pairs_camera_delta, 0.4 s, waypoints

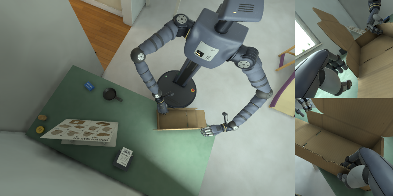R 163 98 1189, 35 17 92, 12 97 -22, 0, tips 17 39 124, 22 51 124, 2 50 124, -12 50 120, -26 48 109. L 447 256 1149, -67 32 66, 71 6 70, 26, tips 15 -26 124, 21 -67 125, 4 -67 125, -12 -68 122, -28 -70 109. Base. Camera 1981, 5 -28 -96

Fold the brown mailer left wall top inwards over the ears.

R: position x=-1 y=+1 z=+12 rotation rx=+0.7 ry=+0.1 rz=+0.3 thumb thumb_x=+3 thumb_y=+35 thumb_z=-19 index index_x=-2 index_y=-17 index_z=-9 middle middle_x=+3 middle_y=-9 middle_z=-5 ring ring_x=+0 ring_y=-2 ring_z=-1 little little_x=-1 little_y=+0 little_z=+0 | L: position x=-37 y=-53 z=+12 rotation rx=+0.5 ry=-1.1 rz=-5.1 grip=-1 thumb thumb_x=+0 thumb_y=+0 thumb_z=+0 index index_x=+1 index_y=-1 index_z=+0 ring ring_x=+0 ring_y=+0 ring_z=+0 little little_x=+0 little_y=+0 little_z=+0 | base forward=+0 left=+0 turn_left=+0.0
